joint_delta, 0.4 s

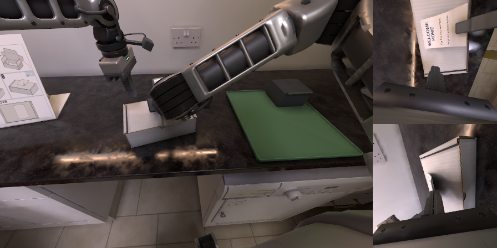R joints 112 22 -114 124 -133 78 20, 467 -44 122, 77 4 -64, -64 -3 -77, 0. L joints 113 11 -114 66 -60 80 121, 531 44 140, 1 -7 -100, -95 30 -3, 0. Torso joints 416. Base. Head -15 46. Camera 117 -21 390, 67 -18 -72, -26 -96 0

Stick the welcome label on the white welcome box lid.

R475487473506460506535501 L436327494311494527494500 E501500
